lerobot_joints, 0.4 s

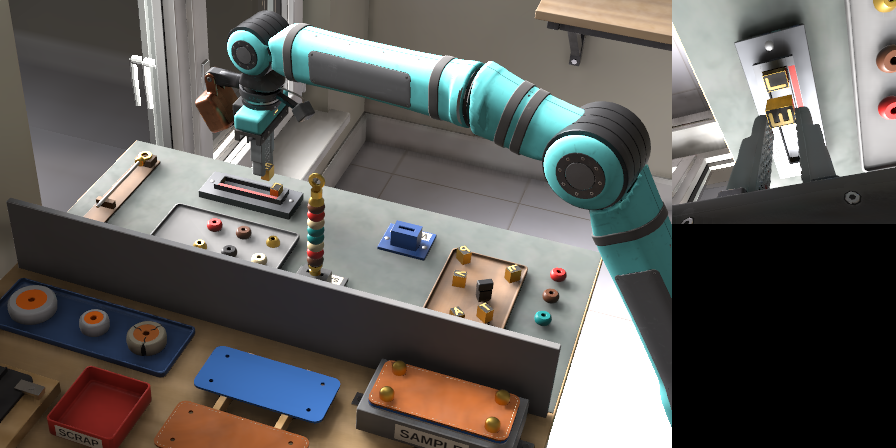R joints 4 28 66 0 86 -10, 932 -65 76, 0 0 -100, -10 99 0, 19. Base. Camera 137 1263 1127, 35 -71 -60, -89 -46 3
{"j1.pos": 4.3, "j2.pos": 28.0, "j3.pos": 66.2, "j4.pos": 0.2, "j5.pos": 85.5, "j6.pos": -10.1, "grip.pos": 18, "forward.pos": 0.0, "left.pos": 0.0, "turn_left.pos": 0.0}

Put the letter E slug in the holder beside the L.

{"j1.pos": 4.3, "j2.pos": 28.4, "j3.pos": 67.6, "j4.pos": 0.2, "j5.pos": 83.6, "j6.pos": -11.0, "grip.pos": 10, "forward.pos": 0.0, "left.pos": 0.2, "turn_left.pos": 0.0}
